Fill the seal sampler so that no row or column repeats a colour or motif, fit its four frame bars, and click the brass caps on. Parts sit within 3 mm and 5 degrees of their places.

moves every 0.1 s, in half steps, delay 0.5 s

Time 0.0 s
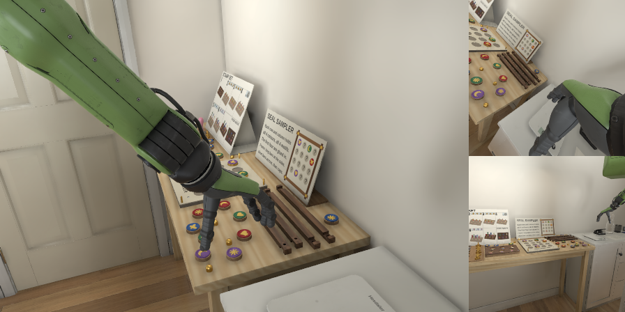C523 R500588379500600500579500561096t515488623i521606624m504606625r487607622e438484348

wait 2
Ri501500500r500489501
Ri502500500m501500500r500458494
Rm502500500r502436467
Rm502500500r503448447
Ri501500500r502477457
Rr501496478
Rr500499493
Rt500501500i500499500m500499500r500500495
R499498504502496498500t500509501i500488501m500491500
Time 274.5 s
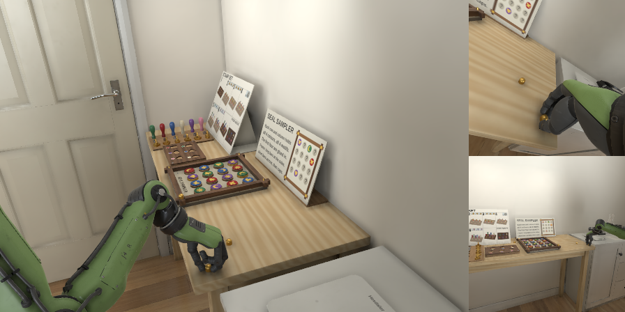C523 R481637416500600500600500508010t515533625i524558626m507558626r490540566e431606346

R500500498i499493497
R500482500500506500500m500492497r500500497
R503462504500510500500i498492497r500500497
R509444523
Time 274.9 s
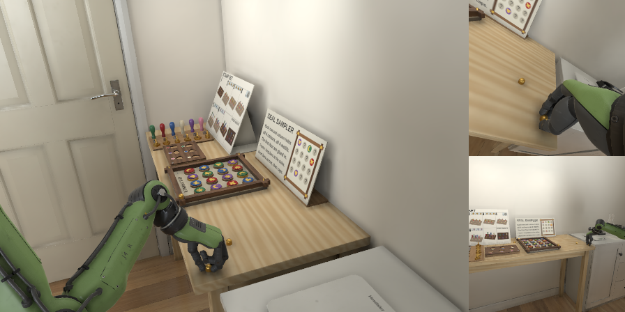C523 R481637416500600500600500508009t515533625i524556626m506557626r490540566e431606345

R513438542500498500500r500500497
R520456565500484500500
R525480581500472500500t501516495m499491496r500501497
R528494588500468500500
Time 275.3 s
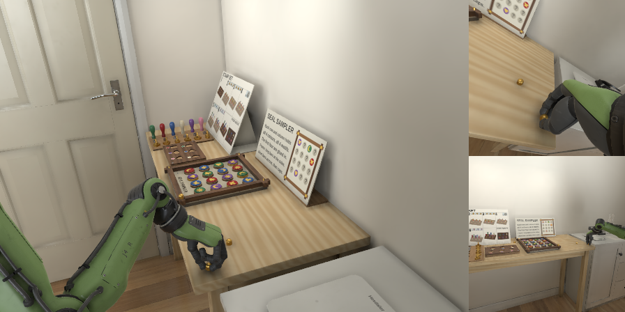C523 R481634416500600500600500504007t515535625i524557625m506557626r490540562e432605347

R529498592500468500500
R526500597502468500500r500501499
R522500598502468498500
R516500597502470500500
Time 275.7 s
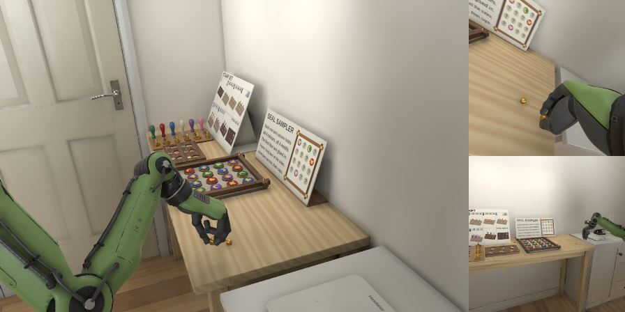C523 R485624429500600500599500515007t515534625i524557625m506557626r490540558e436606362

R508500598502470500500r500501499
R496500601502468500500
R488502600502468500500
R484502599502470500500
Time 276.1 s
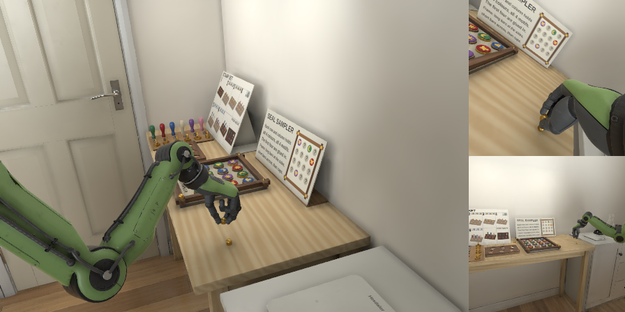C523 R491624450500600499592501538007t515534625i524557625m506556626r490542557e436605381

R481502598502472500500
R482502593502474500500
R483502585502478500500
R485502568502482500500
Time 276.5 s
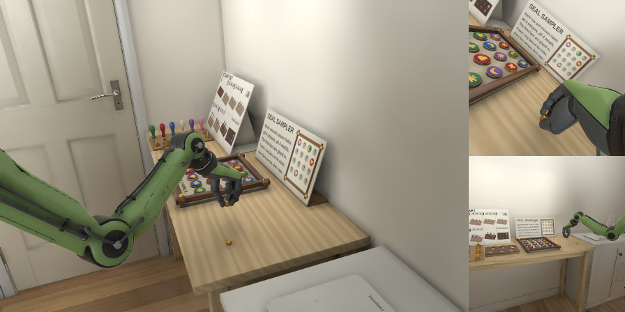C523 R491624472499600499581501558007t515534625i524557625m506556626r490543556e434600398

R489500547500488500500
R495500524500494500500
hold
R500502500502500500500
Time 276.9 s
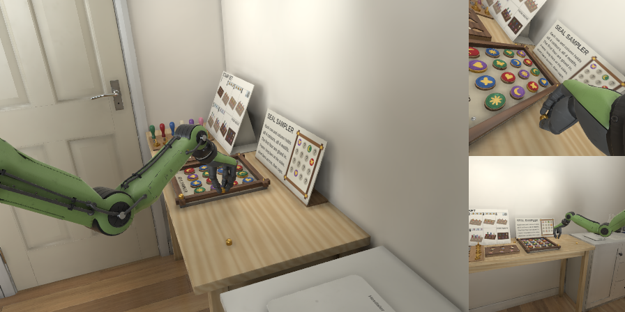C523 R487625492500600500568501573007t515534625i524557625m506556626r490543556e432592413

R500500500
B501500499
B509500495
B523500489
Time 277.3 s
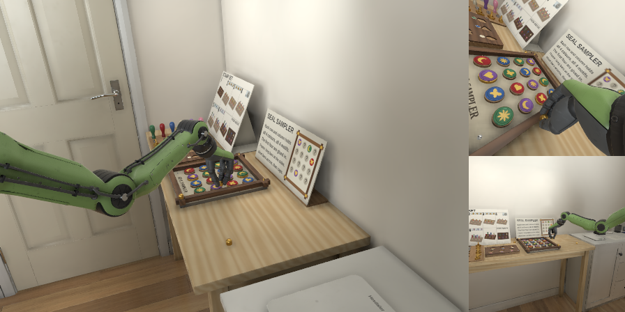C523 R485625498500600499564501577007t515534625i524557625m506556626r490543556e432588418

B537499482
B548499477
R504506501 B554499476
B554499476
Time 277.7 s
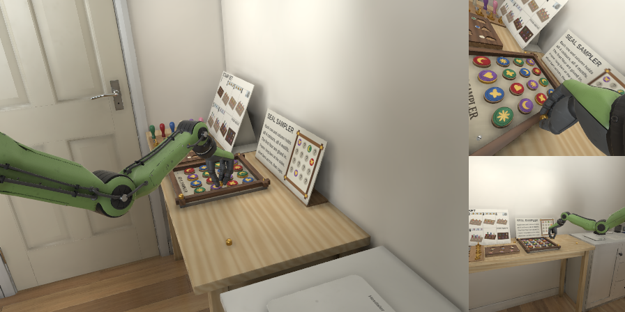C523 R486624498500600500565500576007t515534625i524557625m506556626r490543556e433588419

R500498498t500516495m500492496 B548499477
B537499482
R498496498 B522500489
hold
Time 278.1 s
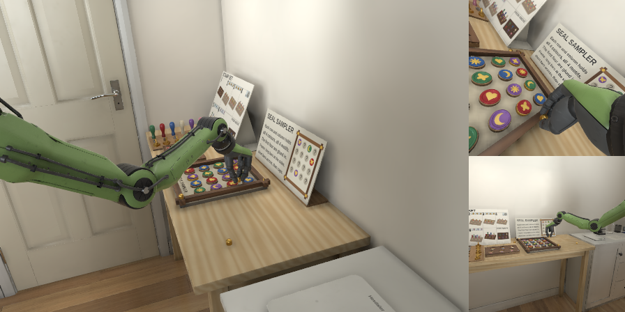C523 R505625506500600500569500572007t515534625i524557625m506556626r490543556e446588429

hold
hold
R500500500
hold
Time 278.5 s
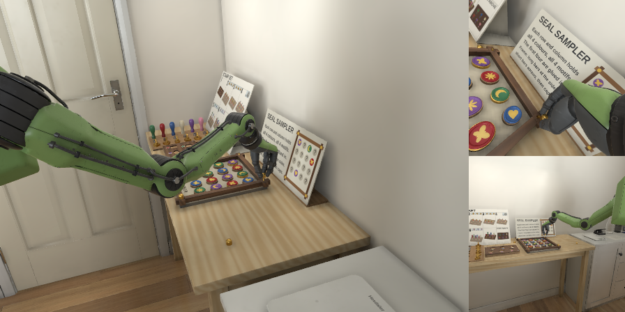C523 R522626511500600500573501568007t514534625i524557625m506556626r490543556e458588437

hold
hold
R498492502
R499490506
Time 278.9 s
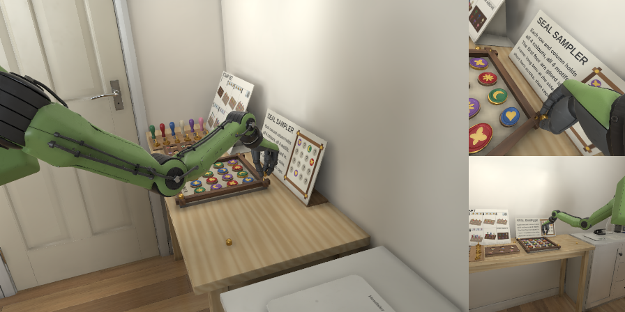C523 R521625510500600500573500568007t514534625i524557625m506556626r490543556e458588437

R501496506
R500502502
R500504500
hold
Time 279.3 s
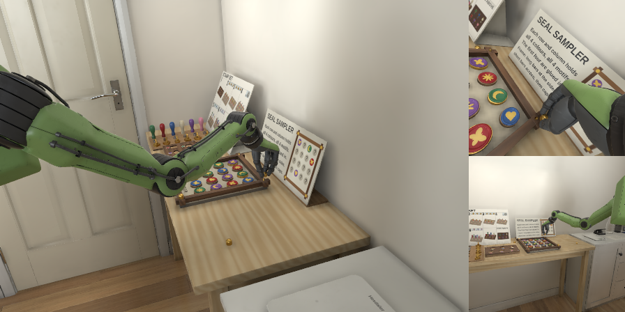C523 R521624511500600500573500568007t514534625i524557625m506556626r490543556e458588438

R500502500
hold
hold
hold
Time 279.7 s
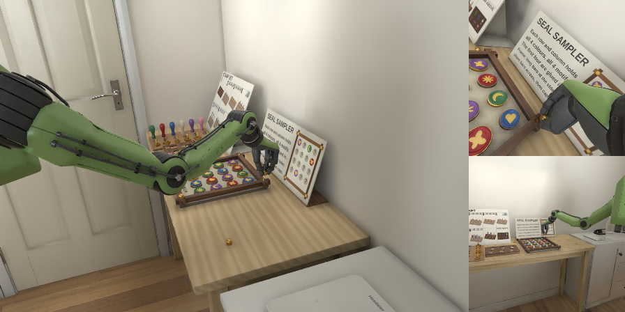C523 R521624511500600500573500568007t514534625i524557625m506556626r490543556e458587438

R495508505500498500500
R492514510500496498500
R493514507
R498512502500498500500
R500510500
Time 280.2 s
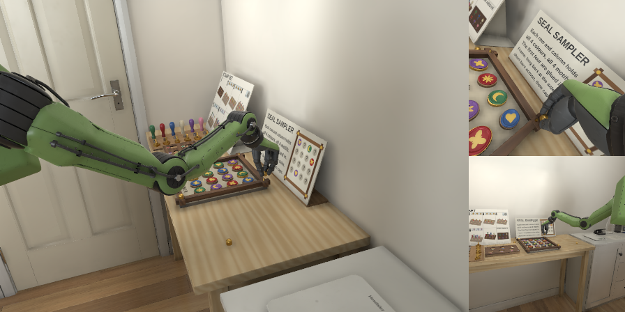C523 R521624511500600500573500568007t514534625i524557625m506556626r490543556e458587438

R500508500
R500508500
R500508500
hold
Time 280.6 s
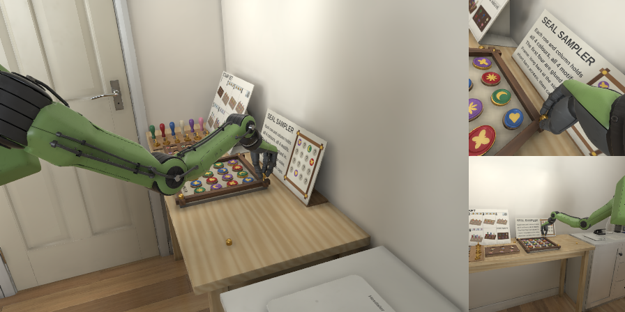C523 R520627513500600500571500570007t514534625i524557625m506556626r490543556e457588439

hold
hold
Rt500508498i499496499m500496498
Rt500501500i500499500m500499500
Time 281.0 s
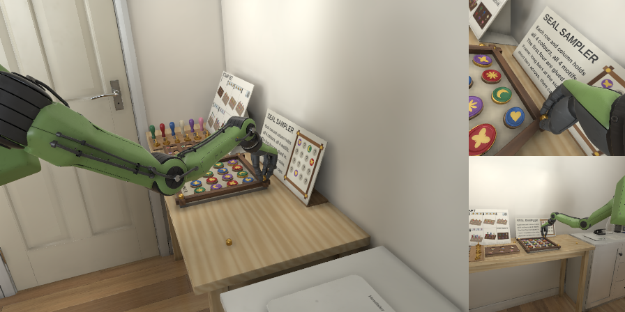C523 R520629513500600500571500570007t514534625i524557625m506556626r490543556e457588438

Rt500499500i500502500m500501500
Rt500498500i500503500m500503500
Rt500497500i500504500m500504500
Rt500493499i500508500m500510499r500499502
Rt501495499m500508499r500499505
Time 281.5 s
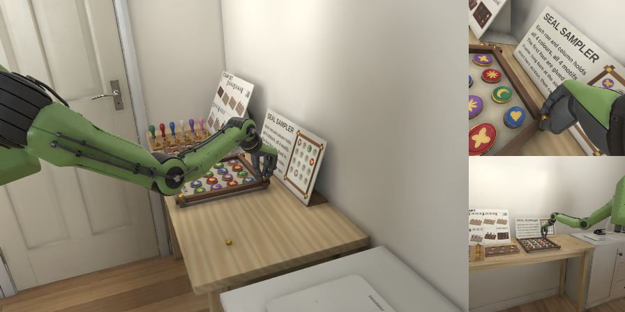C523 R520629513500600500571500570008t514534625i524557625m506557626r490543556e457588438

Rr500499506
Rt501500500m500501500r500499506
Rr500499505
R498496500r500499504
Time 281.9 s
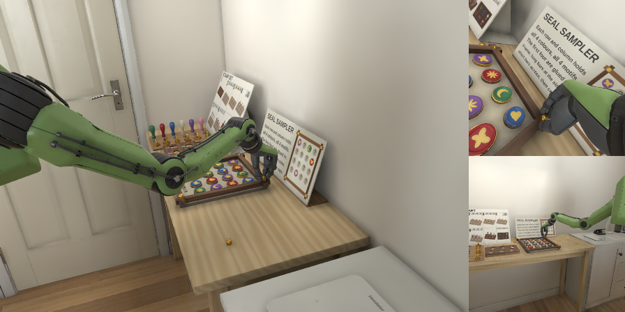C523 R520629513500600500571500570015t514531625i524560626m506560626r490543556e457588438

R498488500
R500484500
R500484500
R500488500
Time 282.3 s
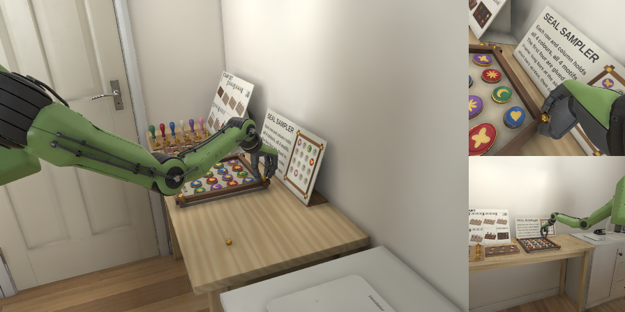C523 R520629513500600500571500570025t515527624i524566626m506567625r490541563e457588438

R502492500
R502496498500502500500
hold
R498500500500500500500
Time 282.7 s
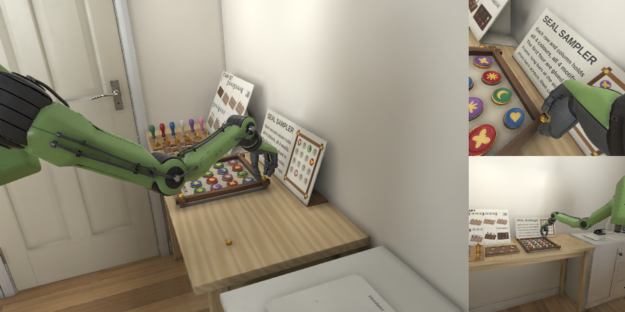C523 R520627513500600500571500570025t515527624i524566626m506567625r490540566e457587439

hold
hold
hold
hold
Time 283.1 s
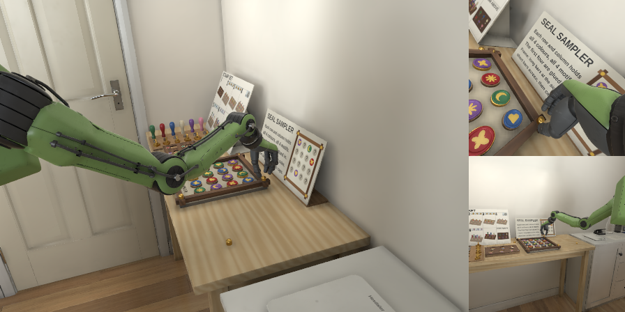C523 R520625512500600500572500570025t515527624i524566626m506567625r490540566e457587438

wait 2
Rt500505500i500495500m500495500
hold
Rt500505500i500494500m500495500
Rt500505500i500494500m500495500
Rt500504500i500494500m500495500
Rt500504500i500494500m500495500
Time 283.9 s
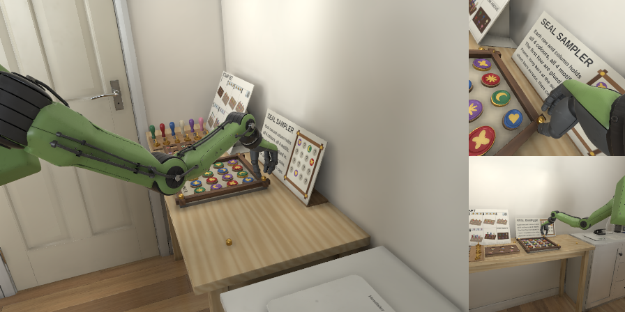C523 R520625512500600500572500570023t515528624i524566626m506566625r490540566e457587439

Rt500505500i500494500m500495500
Rt500505500i500494500m500495500
Rt500505500m500495500
Rt500505500m500496500
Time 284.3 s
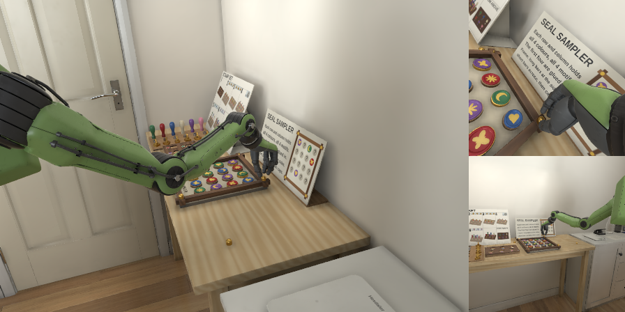C523 R520625512500600500572500570009t515534624i524558626m506559625r490540566e457587439

R500504500t500505499i499497499m500498499
R500508500t501509497i498495498m500496498r500500498
R500510500i499496498r500500497
R500510500t500503499i499498499m500498499r500500497
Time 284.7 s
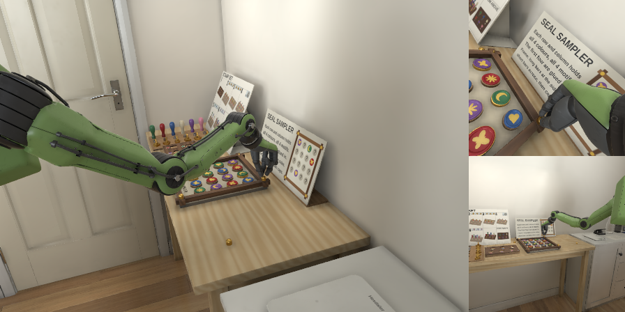C523 R520625512500600500572500570000t515540625i524551626m506553626r490540566e457587439

R498514500t501508497i499495498m500496498r500500497
R498516500t501514494i498492497m499494497r500500497
R498518498t502517493m499493497
R498520500t501512496m500496499r500500497
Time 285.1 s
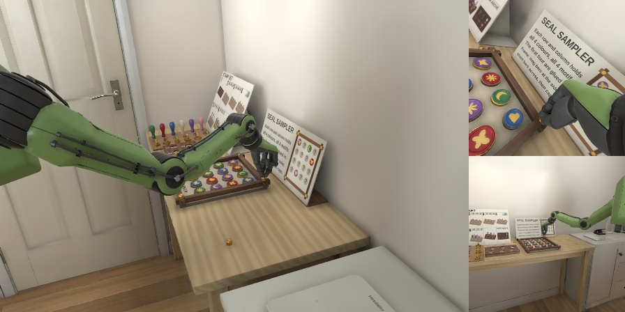C523 R520627513500600500572500570000t515542624i524550626m506550625r490540564e457587439

Rt501506498i498495498m501499500r500501498
Rr500501499
Rr500501501
R498518500
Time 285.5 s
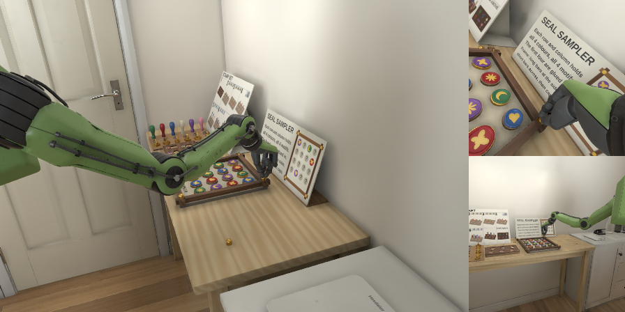C523 R520627512501600501572499570000t515543624i524549625m505549624r490540561e457588438

Rr500500502
R498512500t500505498i499497499m500501500
R498500500t500497500i500504501m500508502r500499503
R498494500t500488501i500513501m501514502r500499505
R498494502t500485500i501515500m500514501r500499505
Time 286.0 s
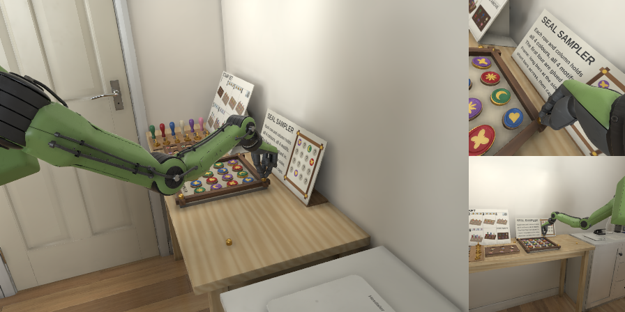C523 R520627512501600501572499570000t516542624i524549625m506548624r490542560e457588438

Rt500488500i500512499m500512500
R498496502i500507499
R500500502m500503500
R500504502
R500508500
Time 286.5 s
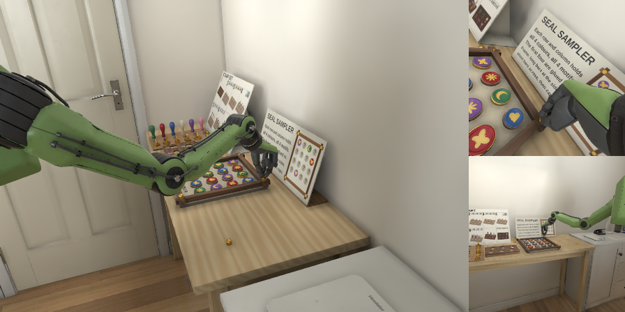C523 R520627512500600500572500570006t515536624i524556626m507558625r490540564e457588439

R500512500
R500516500
R500512500
R498508500
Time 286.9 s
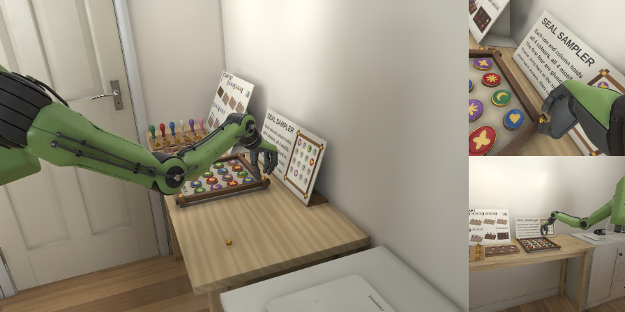C523 R520627513500600500572500570024t515527624i524566625m506567625r490540566e457587439

hold
hold
hold
Rt500504500i500496500m500496500
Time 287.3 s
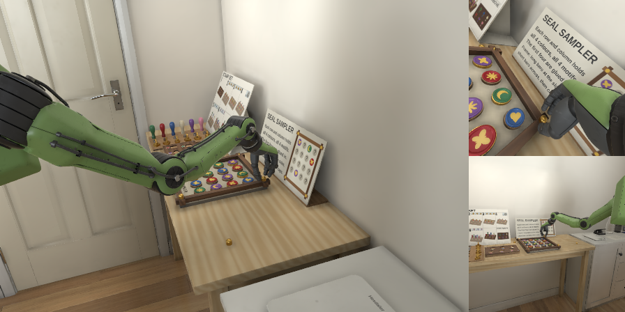C523 R520629513500600500572500570024t515527624i524566625m506567625r490540566e457588439

hold
Ri500496500m500496500
Rt500503500i500496500m500496500
Rt500503500i500496500m500496500
Ri500496500m500496500
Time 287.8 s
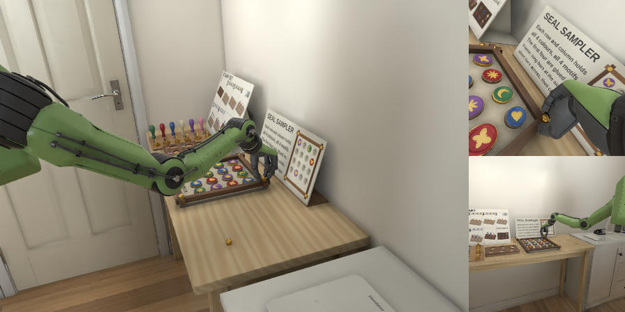C523 R520630513500600500572500570024t515527624i524566625m506567625r490540566e457588438

Rt499504500i500496500m500495500
Rt499499500i500496500m500500501
Ri500496500m500501500
Ri499495500
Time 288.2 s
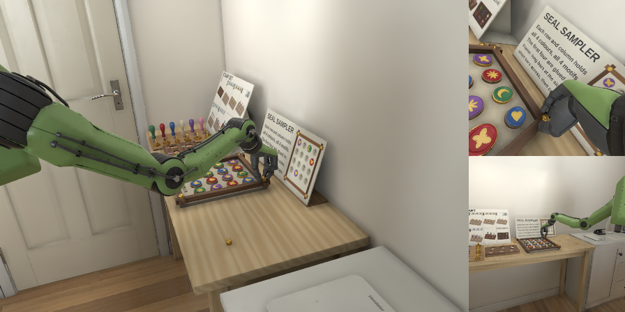C523 R520630513500600500572500570015t516531624i524561625m506561625r490540566e457588438

Rt500504500i499499500m500497499
Rt501509498i499498498m500495498r500500498
Rt501508498i499498498r500500497
Ri499497499
